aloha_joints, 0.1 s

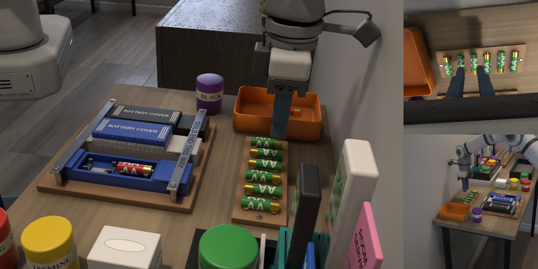R joints 44 48 71 0 61 -25, 537 -460 85, 0 1 -100, -33 -95 -1, 21. Torso joints 451. Camera 350 -929 376, 14 83 -53, 99 -15 2
[0.769, 0.843, 1.245, 0.005, 1.060, -0.439, 0.19, 0.451]

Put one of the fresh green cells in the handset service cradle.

[0.847, 0.903, 1.144, 0.000, 1.100, -0.515, 0.19, 0.451]
